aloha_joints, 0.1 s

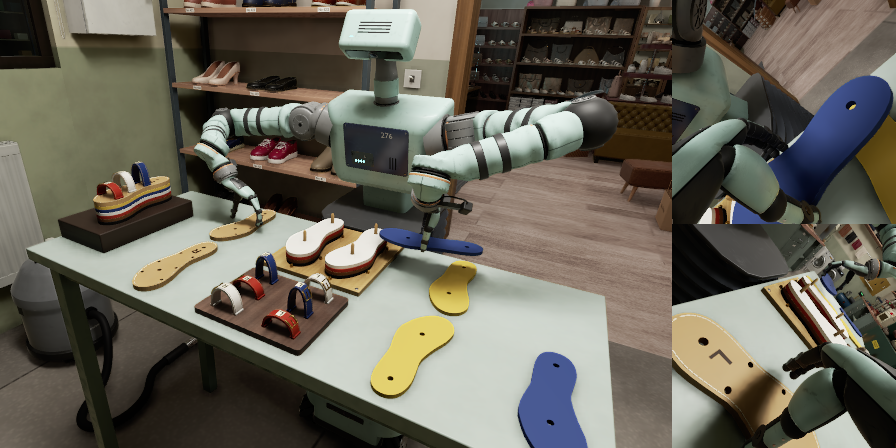R joints 10 85 -5 128 131 -73 -38, 348 -272 29, 4 1 -100, -1 100 1, 80, tips 13 -7 104, 17 86 105, 3 86 105. L joints 106 82 -100 129 159 -91 -87, 310 218 78, 2 -6 -100, 98 21 1, 65, tips 13 -1 104, 18 -76 105, 3 -80 105. Torso joints 173. Base. Camera 1151 446 473, -81 -44 -40, -49 87 3
[1.857, 1.433, -1.747, 2.259, 2.771, -1.593, -1.524, 0.81, 0.013, -0.001, 0.104, 0.018, -0.076, 0.105, 0.003, -0.080, 0.105, 0.173, 1.483, -0.094, 2.241, 2.279, -1.276, -0.663, 1.00, 0.013, -0.007, 0.104, 0.017, 0.086, 0.105, 0.003, 0.086, 0.105, 0.173, 0.000, 0.000, 0.000]

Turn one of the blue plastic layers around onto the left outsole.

[1.846, 1.466, -1.737, 2.262, 2.771, -1.509, -1.459, 0.62, 0.014, -0.015, 0.105, 0.018, -0.068, 0.105, 0.003, -0.076, 0.106, 0.173, 1.483, -0.095, 2.240, 2.279, -1.277, -0.663, 0.99, 0.013, -0.007, 0.105, 0.017, 0.086, 0.105, 0.003, 0.086, 0.105, 0.173, 0.000, 0.000, 0.000]
